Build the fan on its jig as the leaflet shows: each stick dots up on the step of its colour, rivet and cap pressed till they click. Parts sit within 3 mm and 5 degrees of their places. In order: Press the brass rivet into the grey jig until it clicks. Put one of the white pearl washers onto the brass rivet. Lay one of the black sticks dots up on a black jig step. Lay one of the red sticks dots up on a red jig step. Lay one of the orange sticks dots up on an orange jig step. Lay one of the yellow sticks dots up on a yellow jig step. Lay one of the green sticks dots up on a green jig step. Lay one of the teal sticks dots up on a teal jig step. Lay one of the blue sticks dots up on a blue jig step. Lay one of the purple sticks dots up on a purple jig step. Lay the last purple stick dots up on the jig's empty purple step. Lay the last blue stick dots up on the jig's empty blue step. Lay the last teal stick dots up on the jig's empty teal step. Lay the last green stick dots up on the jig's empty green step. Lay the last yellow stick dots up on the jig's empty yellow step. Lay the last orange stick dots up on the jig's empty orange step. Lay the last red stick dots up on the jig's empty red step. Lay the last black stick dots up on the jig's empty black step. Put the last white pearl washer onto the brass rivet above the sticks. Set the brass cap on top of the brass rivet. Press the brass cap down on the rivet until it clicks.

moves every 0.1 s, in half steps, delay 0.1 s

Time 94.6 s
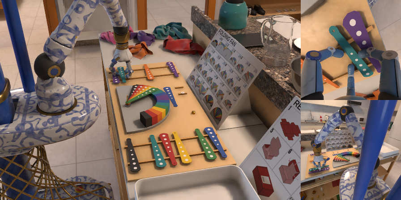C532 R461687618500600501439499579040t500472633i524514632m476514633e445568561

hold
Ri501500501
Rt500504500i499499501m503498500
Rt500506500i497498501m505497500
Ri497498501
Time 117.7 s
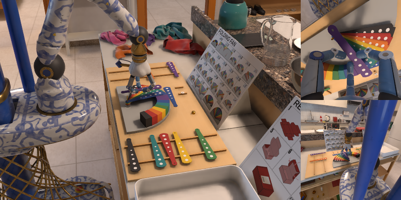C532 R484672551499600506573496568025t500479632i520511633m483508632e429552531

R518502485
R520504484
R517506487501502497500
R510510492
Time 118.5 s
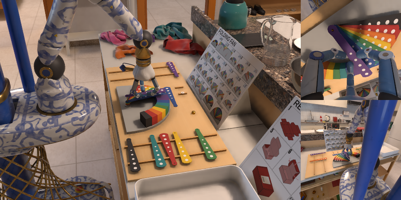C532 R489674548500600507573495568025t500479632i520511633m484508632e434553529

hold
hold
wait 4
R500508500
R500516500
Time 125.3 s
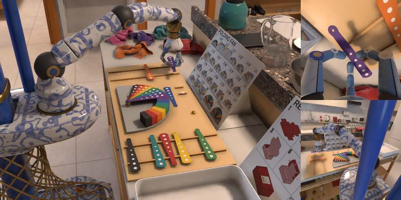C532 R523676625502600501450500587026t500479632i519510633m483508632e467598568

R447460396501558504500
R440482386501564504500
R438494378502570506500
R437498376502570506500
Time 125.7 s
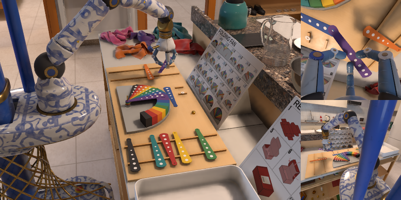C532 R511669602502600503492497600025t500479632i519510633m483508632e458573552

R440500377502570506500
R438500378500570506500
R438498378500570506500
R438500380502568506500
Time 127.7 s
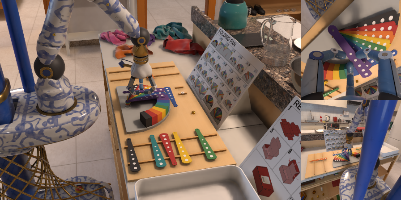C532 R487672547500600506583496556025t500479632i519510633m483508632e430552530

R509508490
R501510497
R498508501
R500506500
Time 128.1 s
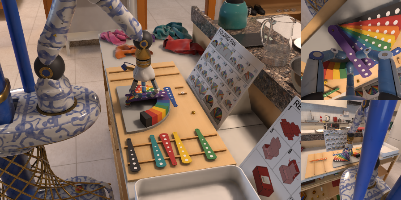C532 R489674545500600507583496556025t500479632i519510633m483508632e433553529

hold
hold
hold
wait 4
R500506500
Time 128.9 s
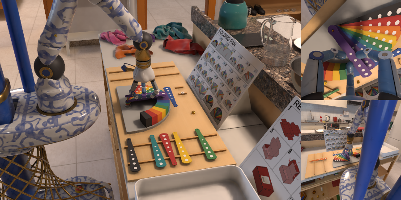C532 R489675545500600507583496556025t500479632i519510633m483508632e434553529

R500514500
R500518500
R500518500
R500512500
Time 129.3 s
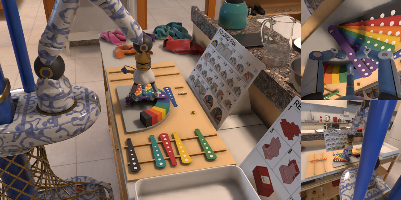C532 R489678545500600507583496556025t500479632i519510633m483508632e436554529

R500506500
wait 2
R500500500
R500502500t500498501i498499499m500502500
Rt500492502i505504501m493506502
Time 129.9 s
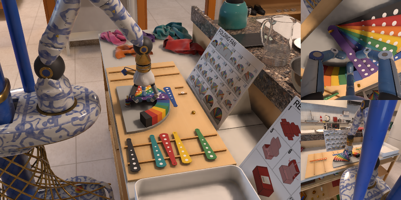C532 R489679545500600507583496556025t500479632i519510633m483508632e437555529

Rt500488503i510507502m488509503
R499500498t500489502i511507502m488508503
R501498497500498500500m493505502
R502486499500496500500t500498501i503502501
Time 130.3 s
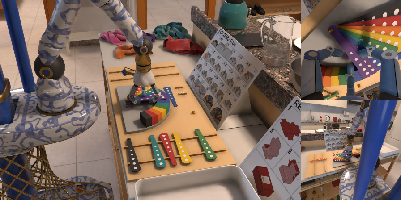C532 R489680545500600507583496556046t500468634i527515634m473515634e437555529

R504472505500492500500
R514462520499476498500
R528458536499456496500
R540472549497440497500
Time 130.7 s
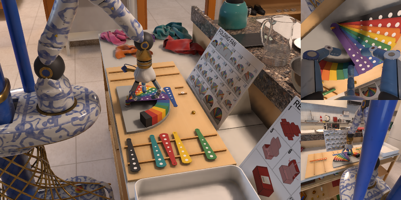C532 R490674546501600506577495564052t500466635i530517635m471517635e434554529

R545488558497428497500
R546498562497424497500
R546500562497424497500
R546500562499426496500
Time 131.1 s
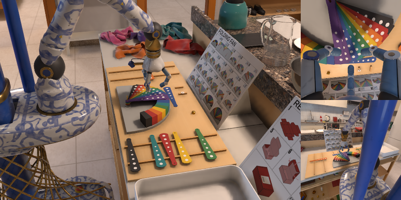C532 R500670559500600504535496594052t500466635i530518635m471517635e441557532

R546500562499426496500
R546500562497426497500
R546502560497428497500
R542514555499434498500
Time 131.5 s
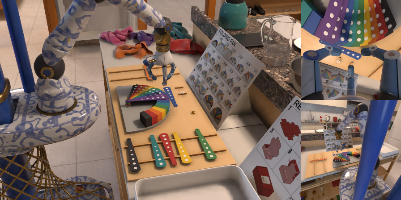C532 R510670572500600501478499598052t500466635i530518635m471517635e451564535

R534526547499444498500
R522542530499464498500
R509552514499484498500
R501542504
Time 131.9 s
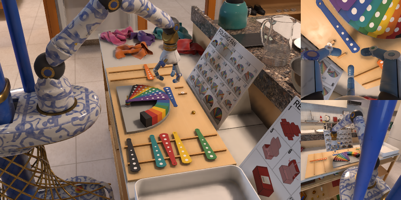C532 R517676582500600500440500580052t500466635i530517635m471517635e461573539

R500524500
R499510498502500499500
hold
hold
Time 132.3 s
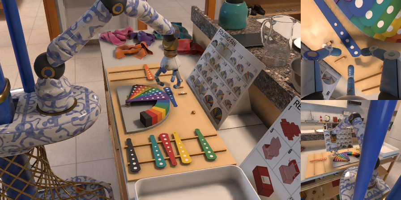C532 R517682583500600500438500579052t500466635i530517635m471517635e463576540

hold
hold
R500508494
R502518489
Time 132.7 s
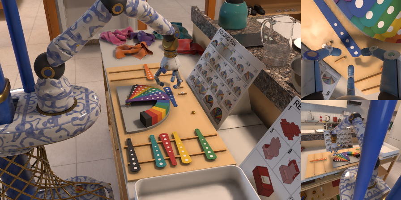C532 R517682583501600500439500579052t500466635i530517635m471517635e463575540

R501524487
R502526489
R502522493
R499518498
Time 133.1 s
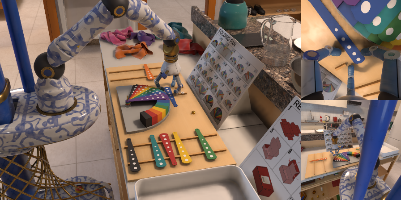C532 R518688580500600500439500579052t500466635i530517635m471517635e465577539

R498512501t500500499
R500514500t500500499
hold
Rt500499501
hold
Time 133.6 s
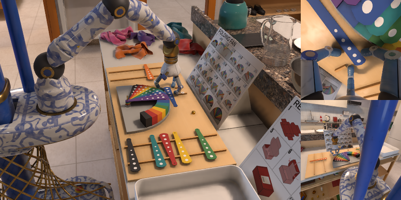C532 R518689580501600501439500579052t500466634i530517634m470517634e466578539

Ri499499502
hold
Rt500499502m500501502
hold
Ri499499502
Ri499499502m500501502
hold
R500512500t500498502i499499503
R500508500m500501502
R500504500
R500504500t500499501i499500502
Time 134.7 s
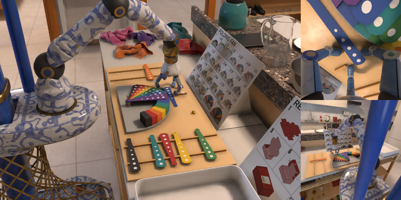C532 R518688580500600500439500579052t500466635i530517635m471516635e465578539

Rt500499500
R500506500500500500500i499500501
Rt500499499m500502500
Rt500503498i498499498m502500498
Rt500509497i494496497m507497497
Rt500501500i499500500m501500500
Rt500501499i497499499m502498499
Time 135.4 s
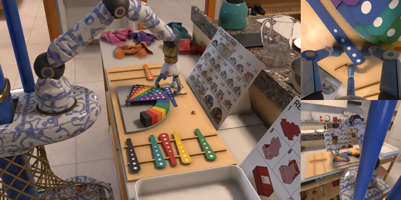C532 R518689580500600500439500579048t500469634i528516634m473516634e466578539

Rt500502498i496498497m504497497
Rt500504497
R500500500i496498497
Rt500504500i496498499m504499499
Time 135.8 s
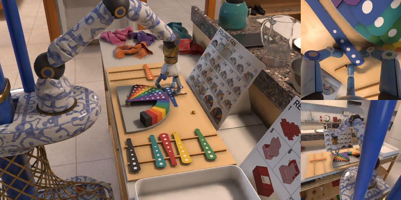C532 R518689580500600500439500579040t500472632i524514632m476513632e466578539

R500498500t500504500i495497498m504499499
R500488500i496498499
R500474500i497499499
R500456500t500502500i497499500m503499500
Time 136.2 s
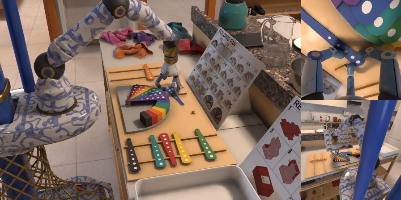C532 R518688580500600500439500579033t500476631i521512631m479512631e465578539

R500444500i498499500m502499500
R499438503t500499501i501500501m499501501
R500456504t500499501i502501502m498501502
hold
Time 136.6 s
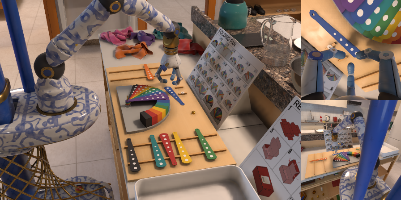C532 R518676580501600501439500579029t500477632i519511631m481511631e461572538

R500498500
R500500500
R500498500500502500500t500498500i502501500m498501500
R499496498500510500500t500496500i503502500m496502500
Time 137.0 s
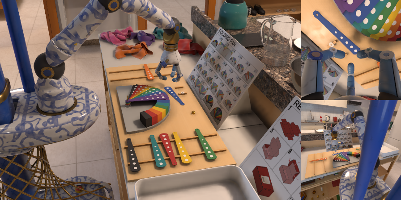C532 R518674581500600500439500579032t500476632i521512633m479512633e460572537

R499492496499524498500i503502500m497502500
R499488496500544496500
R500486494500564496500
R499488492500574496500
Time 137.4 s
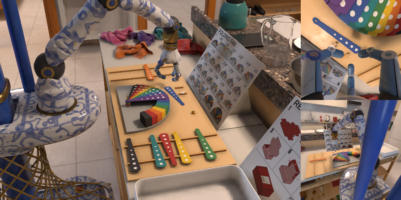C532 R518672580502600500455501589039t500472632i524514633m476514633e458570538

R498492490502576495500
R499494492502576495500
R499496492502578495500
R499500492504578494500
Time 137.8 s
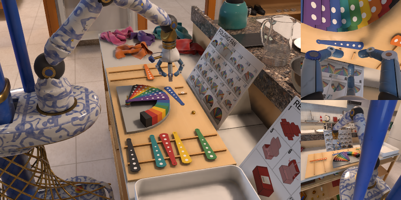C532 R518670578506600500511499599040t500472632i524514633m476514633e454567541

R498500490505578496500
R500500489507578495500
R499500492506576493500
R499498492506578493500
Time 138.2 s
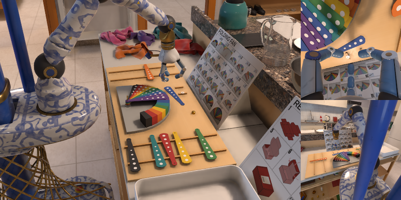C532 R518671576509600500565494576040t500472632i524514633m476514633e450565545

R499500492507578495500
R501500491508578493500
R498502490510576492500
R497504491511576494500
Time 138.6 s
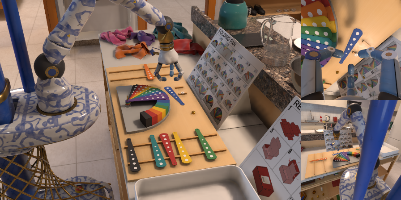C532 R518671574513599499596488525040t500472632i524514633m476514633e447563548

R499504492511576494500
R499508492511576494500
R499512492511570494500
R498526494509552495500
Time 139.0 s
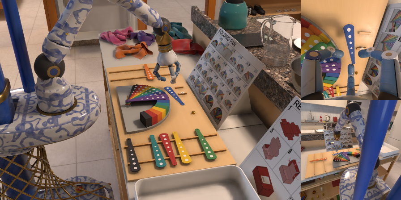C532 R518672573517599499593484467040t500472632i524514633m476514633e444563552

R499538496505532496500
R501536497502516499500
R500526500
R500512500
